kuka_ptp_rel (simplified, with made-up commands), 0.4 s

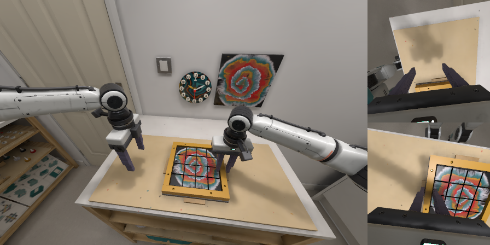R joints 69 39 -74 104 75 -97 69, 446 -166 898, 0 0 -100, 12 99 0, 29. L joints 105 41 -108 103 100 -80 -37, 457 189 962, 0 0 -100, 99 -10 0, 90. Torso joints 387. Base. Head 0 38. Camera 156 0 1369, 79 0 -61, 0 -100 0

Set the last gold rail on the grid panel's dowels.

R: PTP_REL {A1 2.12, A2 4.17, A3 2.90, A4 3.56, A5 3.75, A6 -3.24, A7 -0.68}
R: GRIP(69.2)
L: PTP_REL {A1 0.03, A2 -0.07, A3 0.01, A4 0.02, A5 0.01, A6 -0.03, A7 0.08}
